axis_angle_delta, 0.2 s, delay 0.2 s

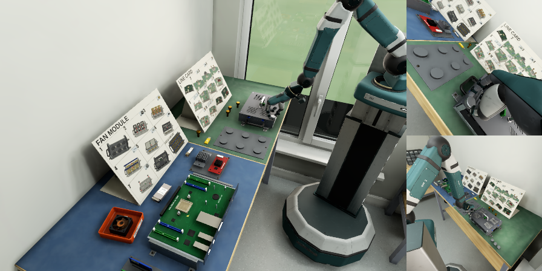R 306 -384 67, 0 0 -100, 51 -86 0, 3, tips 2 34 122, 23 60 125, 7 45 75. Base. Camera 1377 137 832, -57 -54 -62, -69 73 0

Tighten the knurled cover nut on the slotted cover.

position: -0.2 0.1 0.1; rotation: 0.00 0.57 -0.82 0.3; gripper: 0.0; thumb: 1.3 0.6 -0.2; index: -0.5 -0.9 -0.3; middle: 0.0 0.0 0.0
base: 0.0 0.0 0.0
